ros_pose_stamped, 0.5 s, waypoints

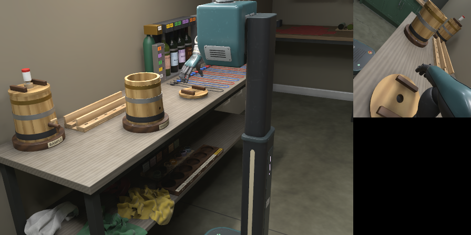R 430 -467 95, 0 0 -100, 19 98 0, 96, tips 15 -27 114, 21 121 114, 4 121 116, -12 122 112, -29 118 91. Base. Camera -505 1317 676, 47 -80 -37, -87 -50 -4
pose: {position: {x: 0.4304, y: -0.4668, z: 0.0949}, orientation: {x: 0.095, y: 0.995, z: -0.001, w: 0.002}}
gripper: {position: 0.0960}
thumb: {thumb_x: 0.0151, thumb_y: -0.0268, thumb_z: 0.1142}
index: {index_x: 0.0209, index_y: 0.1209, index_z: 0.1144}
middle: {middle_x: 0.0043, middle_y: 0.1214, middle_z: 0.1156}
ring: {ring_x: -0.0123, ring_y: 0.1222, ring_z: 0.1120}
little: {little_x: -0.0288, little_y: 0.1182, little_z: 0.0911}
base: {forward: 0.0000, left: 0.0000, turn_left: 0.000}

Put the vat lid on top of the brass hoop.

pose: {position: {x: 0.4292, y: -0.4606, z: 0.0469}, orientation: {x: 0.092, y: 0.996, z: -0.003, w: 0.006}}
thumb: {thumb_x: 0.0153, thumb_y: -0.0269, thumb_z: 0.1141}
index: {index_x: 0.0209, index_y: 0.1211, index_z: 0.1143}
middle: {middle_x: 0.0043, middle_y: 0.1218, middle_z: 0.1154}
ring: {ring_x: -0.0124, ring_y: 0.1221, ring_z: 0.1116}
little: {little_x: -0.0288, little_y: 0.1182, little_z: 0.0910}
base: {forward: 0.0000, left: 0.0004, turn_left: 0.000}
